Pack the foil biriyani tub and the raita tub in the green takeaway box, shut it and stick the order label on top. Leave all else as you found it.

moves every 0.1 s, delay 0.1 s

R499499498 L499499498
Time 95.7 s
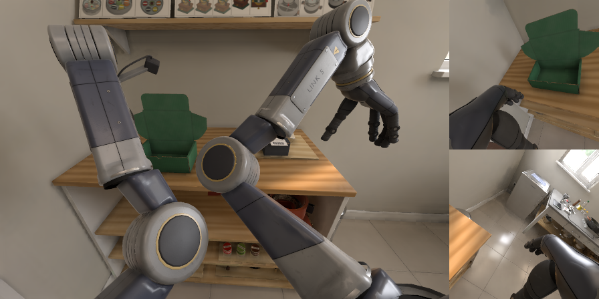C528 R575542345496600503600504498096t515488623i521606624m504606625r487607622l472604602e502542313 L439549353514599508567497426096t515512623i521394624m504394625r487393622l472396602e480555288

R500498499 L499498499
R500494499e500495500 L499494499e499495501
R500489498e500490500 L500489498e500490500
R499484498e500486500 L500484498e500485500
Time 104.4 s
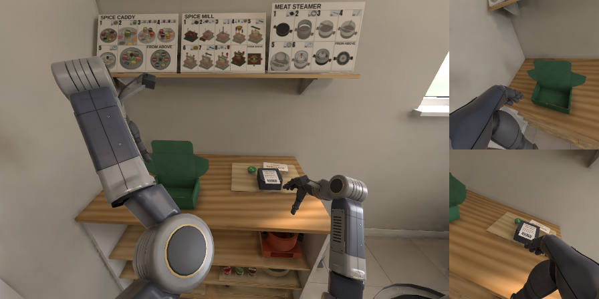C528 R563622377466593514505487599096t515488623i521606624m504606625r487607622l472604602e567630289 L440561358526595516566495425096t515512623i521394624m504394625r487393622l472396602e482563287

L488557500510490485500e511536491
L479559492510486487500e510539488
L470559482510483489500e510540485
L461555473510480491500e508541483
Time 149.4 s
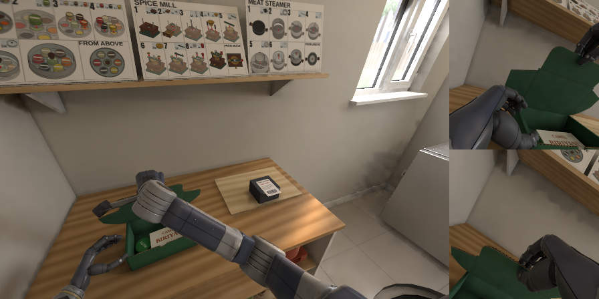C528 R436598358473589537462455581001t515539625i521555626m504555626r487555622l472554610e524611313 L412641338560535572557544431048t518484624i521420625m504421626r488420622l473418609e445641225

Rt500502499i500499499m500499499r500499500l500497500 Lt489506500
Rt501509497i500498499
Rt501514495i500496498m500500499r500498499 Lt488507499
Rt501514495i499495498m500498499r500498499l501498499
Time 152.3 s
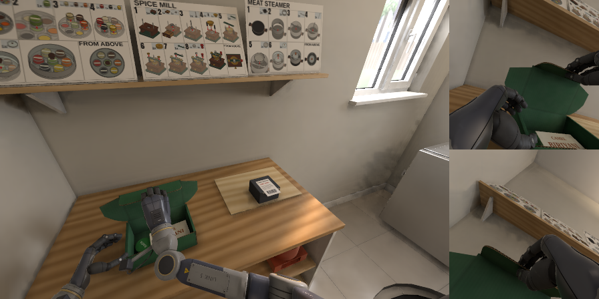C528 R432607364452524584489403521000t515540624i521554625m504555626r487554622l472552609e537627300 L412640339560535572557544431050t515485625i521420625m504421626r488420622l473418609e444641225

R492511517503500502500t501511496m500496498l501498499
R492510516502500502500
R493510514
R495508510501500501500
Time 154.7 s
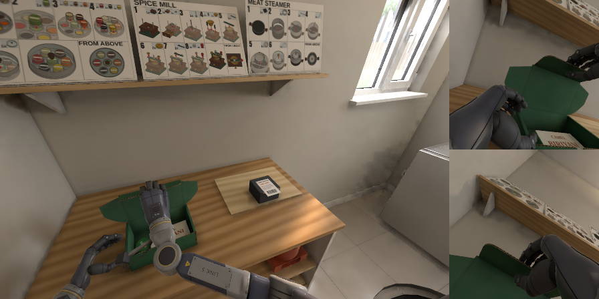C528 R433604363453534581486406531033t515523624i521571625m504570625r487569622l472571609e537629297 L413641339561535572557544430049t516484623i521420625m504421626r488420622l473418609e444641225

R506491486l500507500e504502497
R506491485499500500500
R506492486498500500500
R505494489
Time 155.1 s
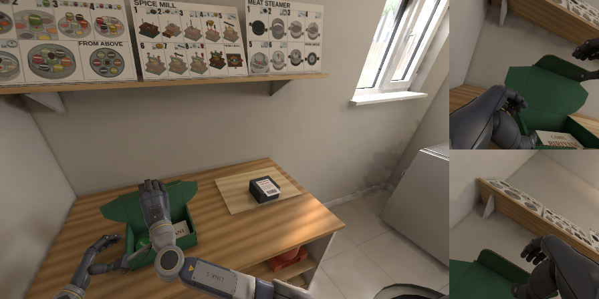C528 R436601358453536581485407532050t515515624i521579625m504579625r487580622l472581609e539630296 L413641339560535572557544430049t515484623i521420625m504421626r488420622l473418609e444641225

R503496493499500499500
R501498496 Lt486505500
hold
hold
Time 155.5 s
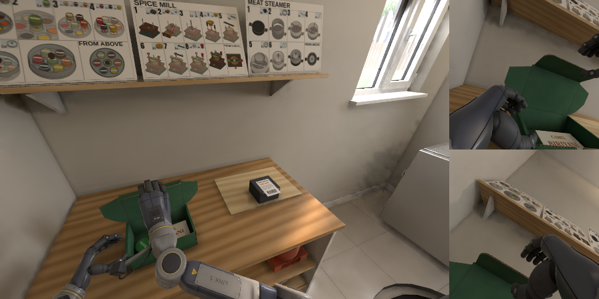C528 R437599354453538580484407534050t515514624i521579625m504579625r487580622l472581609e539631294 L413641339560535572557544430049t515484623i521420625m504421626r488420622l473418609e444641225

hold
Lt486506499
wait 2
R499500500 Lt486507498
hold
Lt485507498
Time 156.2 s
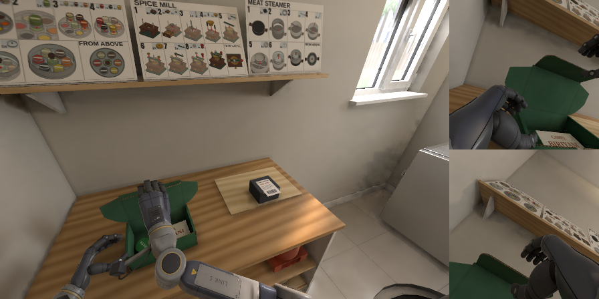C528 R437599354453537580484407534050t515514624i521579625m504579625r487580622l472581609e539631295 L412641339561535572557544430049t515484624i521420625m504421626r488420622l473418609e444641225

hold
Lt485507498
R504499502500500501500 L499504499
R512499506 L499502499t486508498
R523499512497501504500 L496499500500499501500t486508499
R534499518494503509500 L491495501500498500500
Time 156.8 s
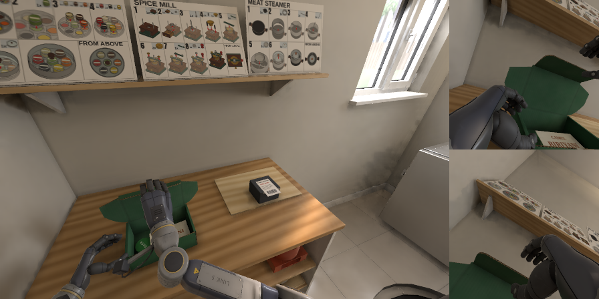C528 R441599356453537580486407535050t515514624i521579625m504579625r487580622l472581609e543632292 L413640339560535572557544430051t514486624i521420625m504421626r488420622l473418609e444641225

R540499521491504514500 L485492502500495499500
R540502523489504518500 L480491504500492498500t491503499
R538505524488505520500e509505488 L478489505500490495500t505497501
R536509525487506521500 L477490506500487493500t511495501
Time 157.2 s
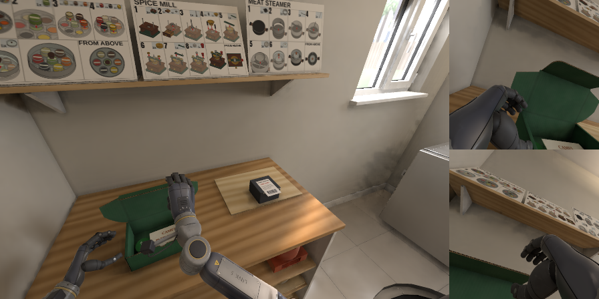C528 R458599366448538577509413549050t515514624i521579625m504579625r487580622l472581609e549636285 L405637341555533577565541436057t502492623i521420625m504421626r488420622l473418609e443641227

R534512526487506521500 L477491506500484492500t511495501
R531514527487505520500 L477492506499483492500t507497500
R529515528487505520500 L478493506499483492500t503498500
R527516529487505520500 L478493507499483491500
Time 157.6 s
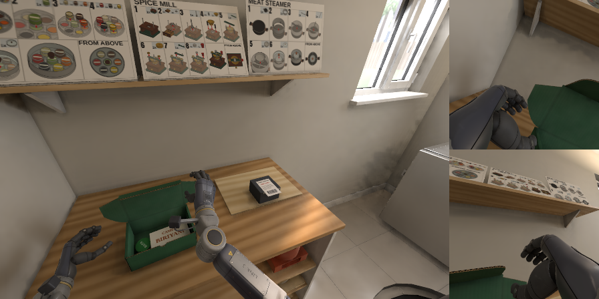C528 R470604377443536574535429561050t515514624i521579625m504579625r487580622l472581609e549636282 L395633343541529586581533451052t514487624i521420625m504421626r488420622l473418609e443641227

R524516529487505519500 L479493507499484491500
R520515527488505518500 L481492508500485492500
R517515525489505517500 L483492508500485493500
R513514525489505517500e499493515 L484493508499485493500
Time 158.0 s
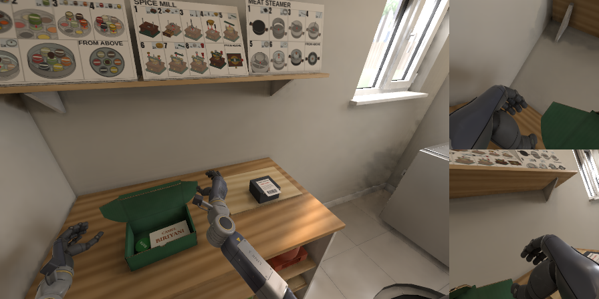C528 R481612391438532571559460570050t515514624i521579625m504579625r487580622l472582609e549635285 L384630348521525595595520474051t515486624i521420625m504421626r488420622l473418609e443640231

R510514525489505517500 L484493509499486493500
R505516529490504516500 L484493512500485492500e519492536
R497518532490504516500 L484492515500484492500e526487545
R490516529492503512500 L489493518499486493500
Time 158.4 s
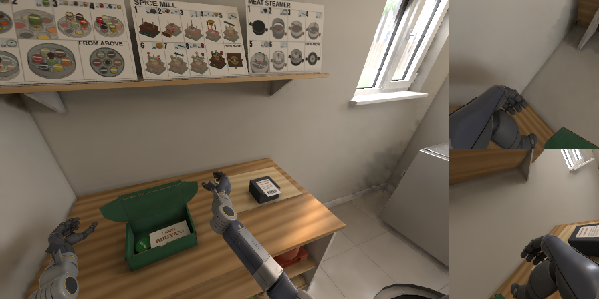C528 R484618402435528571570485570050t515514624i521579625m504579625r487580622l472582609e547633291 L377627352504524597599510493051t515486624i521420625m504421626r488420622l473418609e447638241

R484513522495502507500 L493494520499488494500
R485508512 L498495518499492496500
R489503502 L502496515499496498500
R494500497 L502497509499498499500
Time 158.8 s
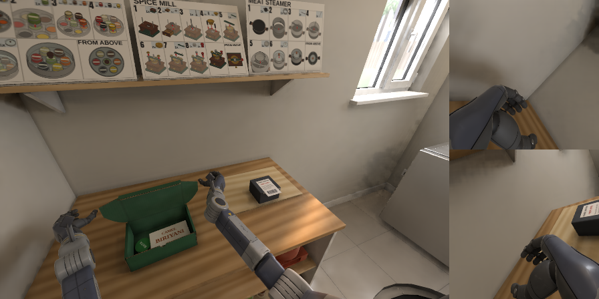C529 R478624412434526571573500568050t515514624i521579625m504579625r487580622l472582609e541627299 L373624360490525596600501510051t515486624i521420625m504421626r488420622l473418609e458629259

R498499497500500500500 L504498505
R500499499 L503499502
hold
R500499499
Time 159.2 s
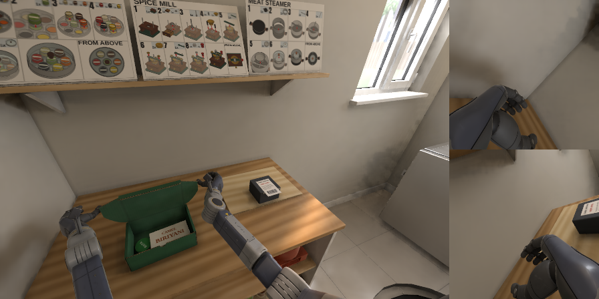C528 R476624412434526571573500568050t515514624i521579625m504579625r487580622l472582609e541627300 L374624364489526596599500512051t515486624i521420625m504421626r488420622l473418609e461626264

hold
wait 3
R501499498
hold
hold
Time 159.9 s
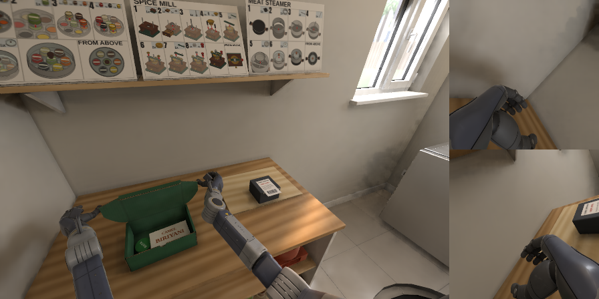C528 R477624412434526571573500568050t515514624i521579625m504579625r487580622l472582609e541627299 L374624364489526596599500512051t515486624i521420625m504421626r488420622l473418609e461626264

R499499497 L502499498
R499499495 L503499497
R499500492 L506500495
R499500489 L508501493
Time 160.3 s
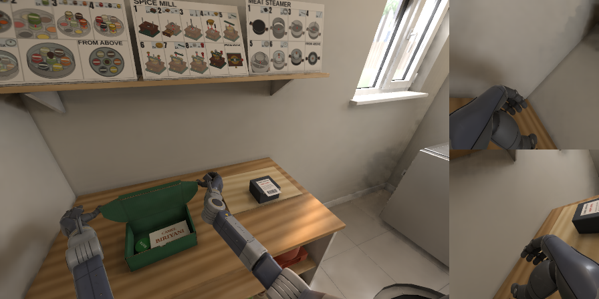C528 R476624411434526571573500568050t515514624i521579625m504579625r487580622l472582609e541627299 L375624364489526596599500511051t515486624i521420625m504421626r488420622l473418609e462626263

R499500485 L511501491
R499500483 L513500490
R497500483500499500500 L514500491500501500500t500504500
R495499484500498500500t500493500 L514500493t501507500
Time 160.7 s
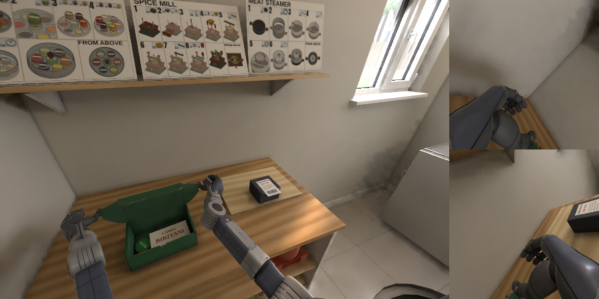C528 R477625405434526571573500568044t515521624i521579625m504579625r487580622l472582609e542631294 L379624359489526596599500512044t514479624i521420625m504421626r488420622l473418609e465629257

R494498487t501490500 L512499497501501500500t501511501
R493498490t501487501 L511498500t501514501
R494499493t502485501 L507499501500501500500t501514501
Rt501488500 L503500500t500511500
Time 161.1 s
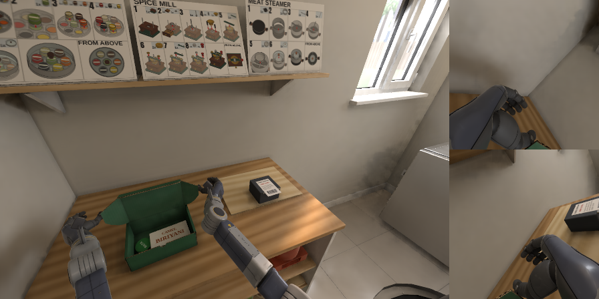C528 R477624401433526570572500569046t515519624i521579625m504579625r487580622l472582609e543632292 L382624358490525596599500510047t515482625i521420625m504421626r488420622l473418609e466630255

hold
hold
Rt500497500
Rt500499500 Lt500502499
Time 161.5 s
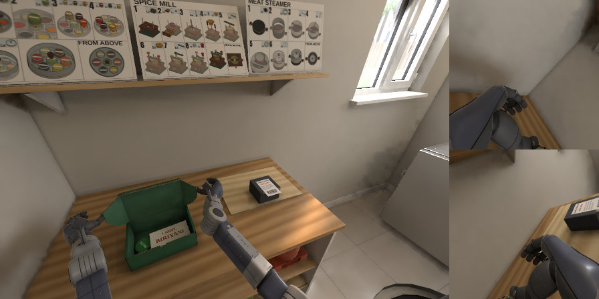C528 R476625401433526570572500569055t515510624i521579625m504579625r487580622l472582609e543632292 L383624357491526596600500510055t515490625i521420625m504421626r488420622l473418609e465631255

Lt500501499
R496499495501498500500t500501500 L504499500500501500500t500500499
R495499490501495500500t500501500 L507499499500502500500t500499500
R492499484500493500500t500501500 L511499497500504500500
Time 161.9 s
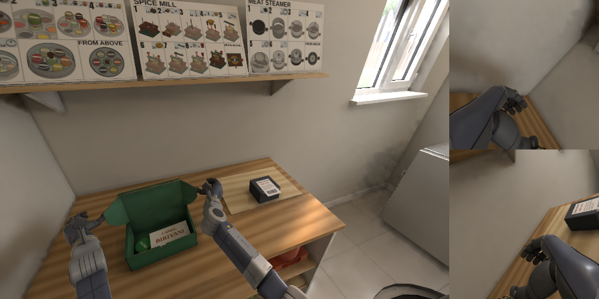C528 R475625400431526568570500571053t515511625i521579625m504579625r487580622l472582609e543633290 L384625357492526596600500508053t515488624i521420625m504421626r488420622l473418609e465631253

R490499480500491500500t500501500e508504492 L515499497500506500500
R487500480500489500500e509503493 L518500497500509500500t500501500
R487500483500488500500t501500500e508502496 L521500497500511501500t501501500
R488500489500484499500 L519500499500513501500t501500500
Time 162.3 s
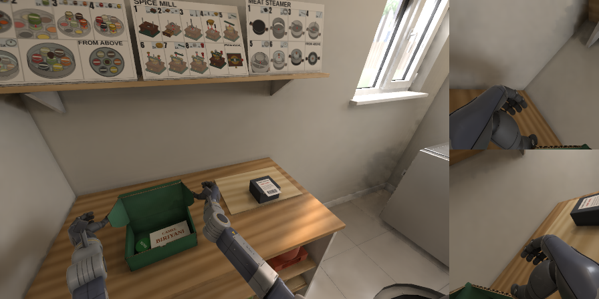C528 R471625393423526559561500579051t515514625i521579625m504579625r487580622l472582609e546634287 L390625357501526597600500499052t515487624i521420625m504421626r488420622l473418609e462635247

R489499495500480499500t501499500 L516500501499516500500
R490497499501478499500 L512499504499519500500
R490496501502477498500t501497500 L508500506499521501500
R491497501504477498500t501496500e545458547 L506499507500522503500
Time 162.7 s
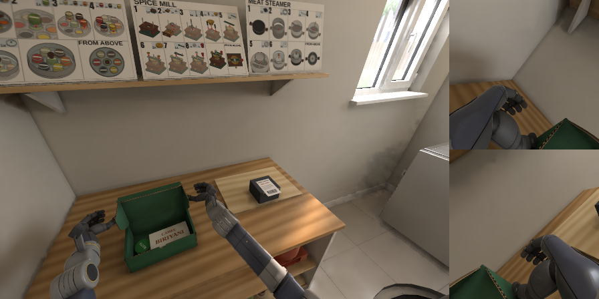C528 R465625389410527535536499593047t514517624i521579625m504579625r487580622l472582609e554632292 L397625358523527593597500476048t515484624i521420625m504421626r488420622l473418609e452638242

R492498501505477499500t502494500 L506498507502523504500t500505501
R494500501506478499500 L506497507503523505500t500507501
R495500502508479499500t503493500 L505496507504523506500
R494498501510479499500 L504496507506522508500t501507501
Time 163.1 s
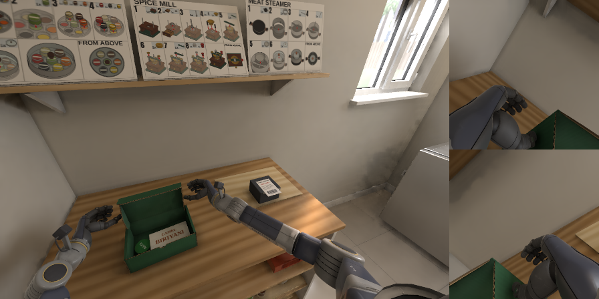C528 R462624389404527505502490599049t514516624i521579625m504579625r487580622l472582609e572608313 L400625360552528581583506445047t515483624i521420625m504421626r488420622l473418609e442636246

R493496499511479499500t502495501 L504496506507521509500t501507501
R492495497512480499500t501497501 L505496505507520509500t502506501
R493495496513480499500 L505495504507520509500
R494495494514481499500 L506495502508519510500t502503500
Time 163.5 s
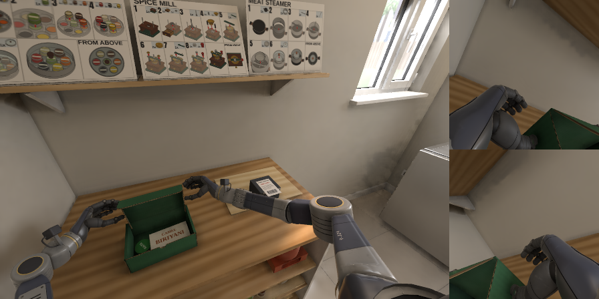C529 R460623389408531478469472591053t515512624i521579625m504579625r487580622l472582609e563586327 L403623363574530560555523420053t514489625i521420625m504421626r488420622l473418609e430629257

R494496492514482499500t501500500 L506496500509518511500t502501500
R496498488514482499500 L507497498509518512500t502499499
R497499486515483499500t501501500 L508497496509517512500t502498499
R500503483515487499500t502501500 L510500493509515512500t502497499
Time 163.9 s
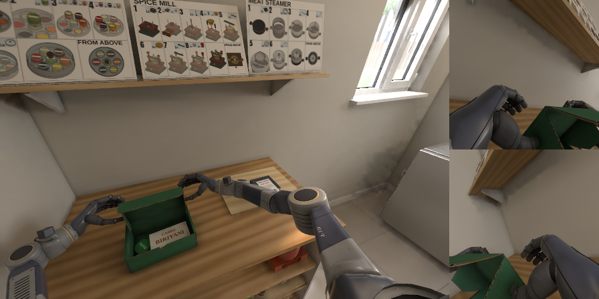C529 R458622386416538462447456573053t515512624i521579625m504579625r487580622l472582609e553585328 L405622362582536544529540413055t515490625i521420625m504421626r488420622l473418609e423623263

R503508481514490500500t502502500 L511503490509513512500t502497500
R505512480514493502500 L511506487509509511500t502497500
R506513480513496503500t501502500 L511509485510507509500
R507515481512499505500 L511513484510505508500t501498500
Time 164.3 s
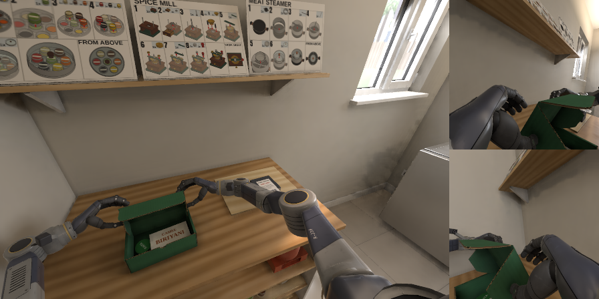C529 R459626379423548458437442552051t516513624i521579625m504579625r487580622l472582609e550587328 L409624358583546533503555416052t516487624i521420625m504421626r488420622l473418609e419619265

R506516484512500505500t500501500 L509515484511502507500
R504514488509500504500 L507515486510501505500t500499501
R503510492505500503500 L506513489508500504500
R502506495502500501500i500498500 L504510493506500502500
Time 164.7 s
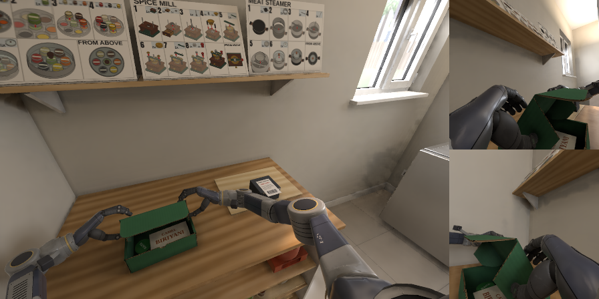C528 R462633373420549466441430539051t515515624i521581625m504579625r487580622l472582609e555594326 L413631352579549537492568427050t516485624i521420625m504421626r488420622l473418609e423625261

R500502497501500500500 L503506496504500501500
R500500498 L501503498
Rt500500501i499496500 Lt500501500
hold
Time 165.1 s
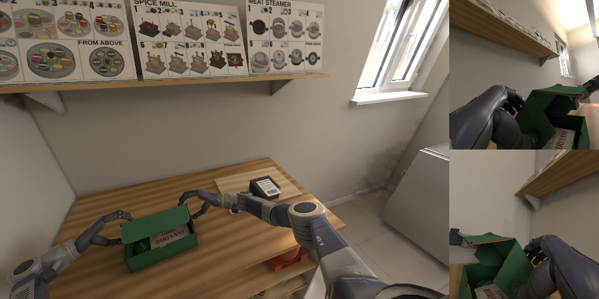C528 R462634373419549467441429538051t515514624i521581625m504579625r487580622l472582609e555594326 L414634350578549540491571430050t516485625i521420625m504421626r488420622l473418609e423625260

L501499499t499501500
Ri500496500
hold
Rt500500499 L500499498
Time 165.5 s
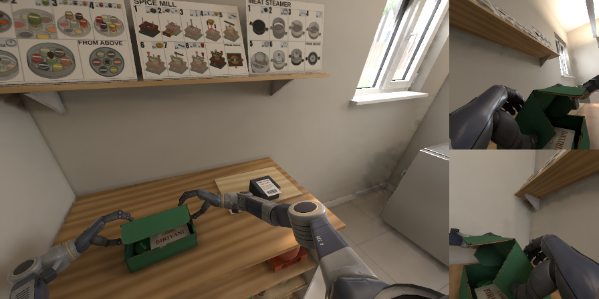C528 R462634373419549467441429538051t515514625i521580625m504579625r487580622l472582609e555594326 L414634350578549540491571430051t515486625i521420625m504421626r488420622l473418609e423625260

L497498496t500500499
L493496494
Rt501501500i500496500 L488491489499499501500
L486485483498497502500
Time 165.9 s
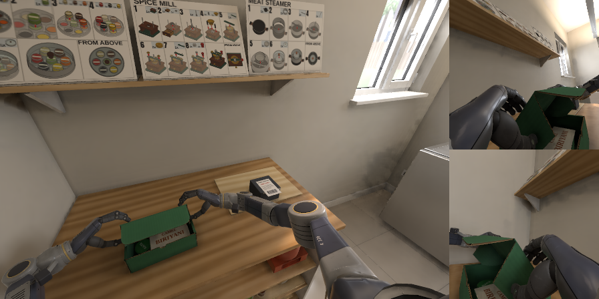C529 R462634373419549467441429538051t515514624i521580625m504579625r487580622l472582609e555594325 L411633349578549540491571430051t515486624i521420625m504421626r488420622l473418609e423625259

L489477478497494503500
L494468476495491504500
Rt501502500 L503462478493488506500t500500501
L512459483491487507500
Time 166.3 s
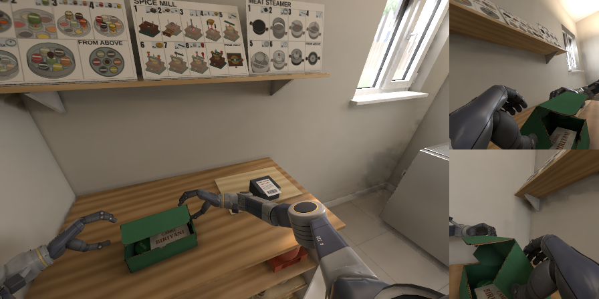C528 R462634373419549467441429538051t515514624i521580626m504579625r487580622l472582609e555594326 L407622340570556545495565424051t515486624i521420625m504421626r488420622l473418609e425629254

L520462490491486507500
L525467496491486507500
Ri500495499 L531476502491486507500
L535485506491486508500
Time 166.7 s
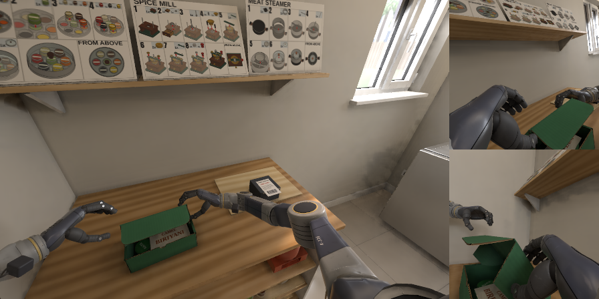C528 R462634373419549467441429538051t515514624i521580626m504579625r487580622l472582609e555594326 L415607337552570549506554416051t515486625i521420625m504421626r488420622l473418609e431634249

L538492510491486508500
L539497513491485507500
Rt501502500 L538502515491485507500
L536505516491485508500
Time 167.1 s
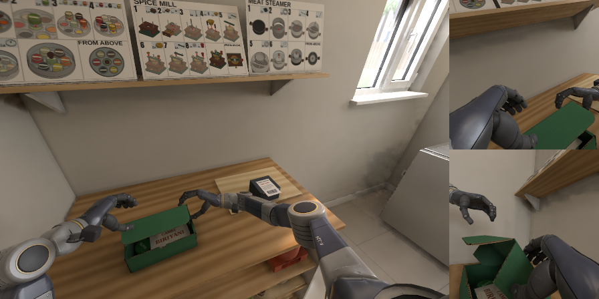C528 R462634373419549467441429538051t515514624i521580625m504579625r487580622l472582609e555594326 L431605342533582547520543412051t515486625i521420625m504421626r488420622l473418609e437635249

Ri499495500 L534507518491486508500
L532510519492486508500
L527513516493487507500
L521515512495490506500
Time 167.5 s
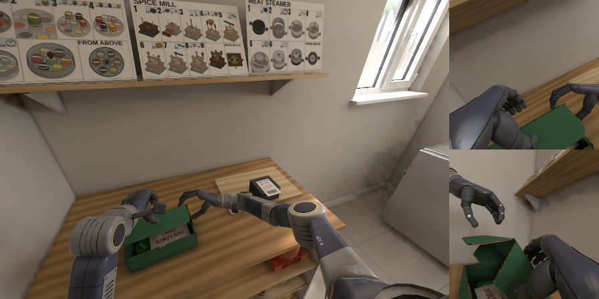C529 R462634373419549467441429538051t515514624i521580625m504579625r487580622l472582609e555594326 L447610351511591539536533413051t515486625i521420625m504421626r488420622l473418609e444632257

R504498500t501502500 L513517507499494504500
R508498501 L506517502502497503500
R512497500498502501500i500495500e508497500 L502513499503499502500
R516497499496505501500t499500500 L500508498503500502500
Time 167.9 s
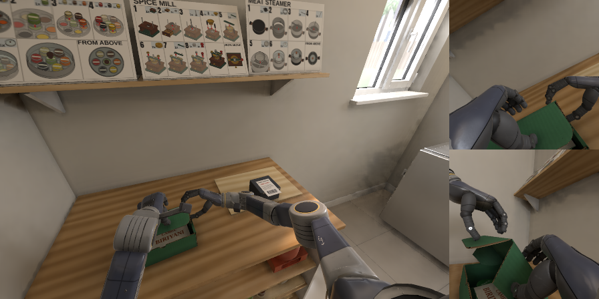C528 R465633373419548467442429540048t516516624i520578626m504579625r487580622l472582609e557593326 L451617353504591540539536415051t515486625i521420625m504421626r488420622l473418609e446633254

R518498498493509502500t499499500 L500504499
R517500495490513503500i501496499 Lt500500499
R512502490488516503500t500499500i501501500 L500501499
R508504487486518503500i500504500
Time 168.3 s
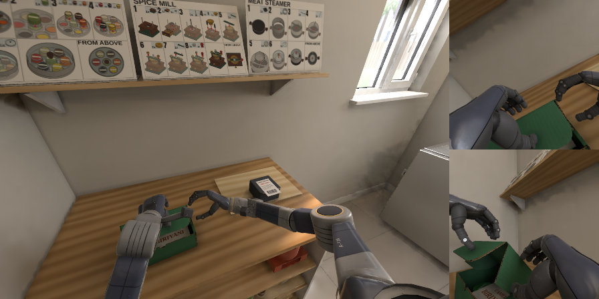C528 R471634372412541477454435560047t515515624i521575625m504579625r487580622l472582609e573595320 L450618353503591542539537416051t515486624i521420625m504421626r488420622l473418609e446634252

R504506485485519502500i500504500
R500508484486519501500
R498510485488517501500i500501500
R497511487490513500500
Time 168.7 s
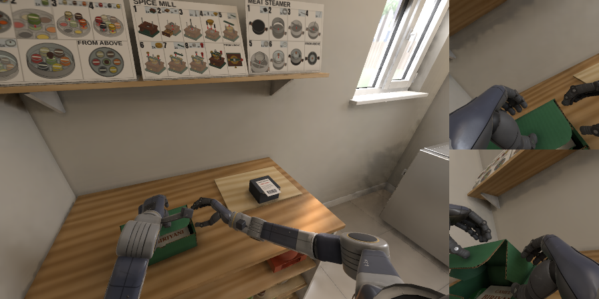C528 R472637367407536492473448581050t515515624i521579625m504579625r487580622l472582609e583603310 L450618354503591542539537416050t515485624i521420625m504421626r488420622l473418609e446634252

R497510491493509500500 Lt500500501
R497509494496505500500
R498507497 Lt500501501
R499506499500501499500
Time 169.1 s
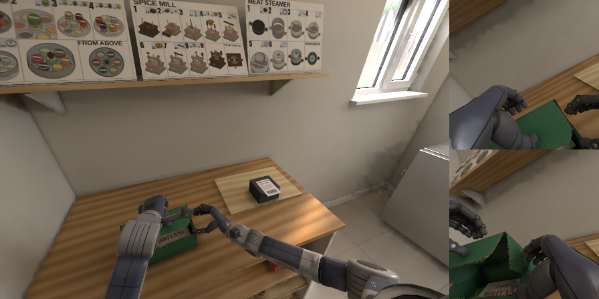C528 R471641365406535500484456588048t517516624i521579625m504579625r487580622l472582609e584614300 L450618354503591542539537416050t515485625i521420625m504421626r488420622l473418609e446634253

R499505499t497497500
Lt500501500
Rt494496500
Rt493495500
Rt492494500
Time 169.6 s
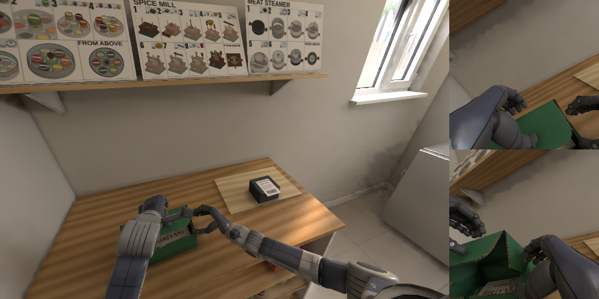C528 R471641365406535501484456588047t519517624i521579625m504579625r487580622l472582609e583615299 L450618354503591542539537416050t515486625i521420625m504421626r488420622l473418609e446634253

Rt491494500
Rt490493500
Rt490493500 L498500500t500501499
Rt489492500
Rt489492499
Rt488492499 Lt499500500
hold
Rt488491499 L499503499502500500500
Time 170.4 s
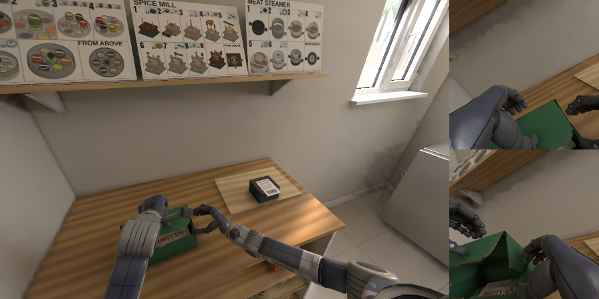C528 R471641365406535501484456588048t518516624i521579625m504579625r487580622l472582609e583615299 L450618354503591542539537416051t516486624i521420625m504421626r488420622l473418609e445634253

Rt488491499 L499507500503500501500
Rt487491499 L498512502504500502500
Rt487490499 L497517504506500503500
Rt487490499 L497521504506500503500
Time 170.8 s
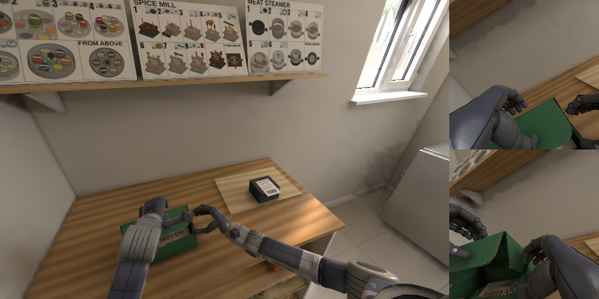C528 R471641365406535501484456589048t517516624i521579625m504579625r487580622l472582609e583615299 L450621355502589545538541417051t515486624i521420625m504421626r488420622l473418609e445635250

Rt487489499 L497522505504500502500
Rt487489499 L496521505
Rt487489499 L496520505499500499500t499499501
Rt486489498 L497518504497500498500
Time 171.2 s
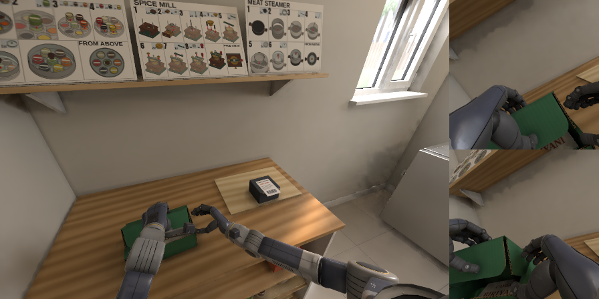C528 R471641365406535501484456589048t516516624i521579625m504579625r487580622l472582609e583615300 L449629357499586550537547420051t515487624i521420625m504421626r488420622l473418609e445638244

Rt486488498 L498516502495500497500
L498514500492500497500t500498500r500503500l500503500
L499512499489500496500t501492499i500503500m500503499r500501500l500506500
Rt486487499 L501511496487500494500t501489499i500504500
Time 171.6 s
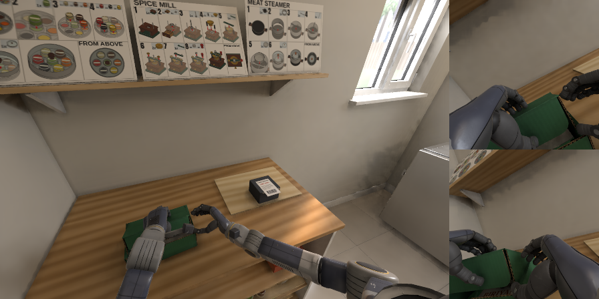C528 R471641365406535501485456589049t515516624i521579625m504579625r487580622l472582609e583615300 L448636358503590544538539416056t515490625i521420625m504418626r488420622l473419609e445637245

L502510493487500494500t501489499r500501500
R500505499 L503509490488500494500r500501500
R500502499t486487498 L505508487490500495500r500501500
R503498500 L506509486493499497500
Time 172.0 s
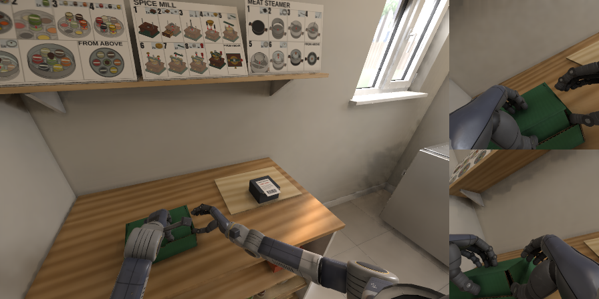C528 R471640365406534501485456589049t515515625i521579625m504579625r487580622l472582609e584615299 L449639355510596528541522411053t515487624i521424625m504416625r488417622l473424609e445636249

R508492501 L506511487t500493499i500502500r500501500l500498500
R513487502 L505511489500500500500t499505500i500497500m500502500l500494500
R516485504t493494498 L503509492m500501501
R514486504t508506501 L502506495501500500500i500496500r500501500l500497500
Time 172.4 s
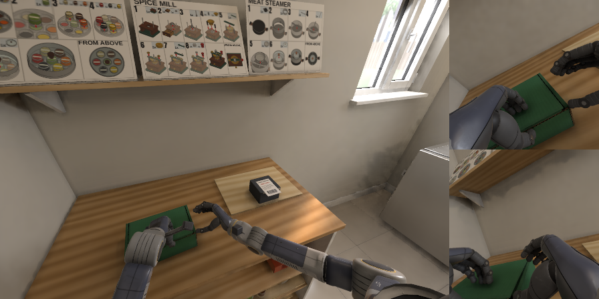C528 R475636366407536501484456588061t503503623i521579625m504579625r487580622l472582609e588610300 L452644349512597523542517411045t515481624i521423625m504420625r488419622l473420609e446637245

R510490502t512510502
R505494501t511510501 L500502498
R502497500
Lm499503500
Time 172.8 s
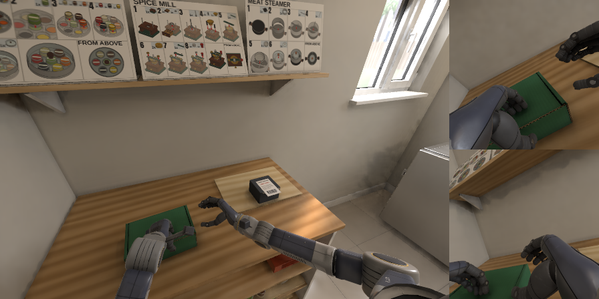C528 R479633367407536501484456588053t513512624i521579625m504579625r487580622l472582609e591608300 L452644348511596525542518411051t515485624i521421625m504419626r488420622l473418609e446637244

hold
R499499498
R502500499t500508500i500492500m500491500r501491500l500492500 L499499498
R509500502t500511500i500488500m500488500r501488500l500488500 L499495498m500504500
R519501506503502498500t500507501i500493500m500493500r500493500l500494500 L497486499500501500500
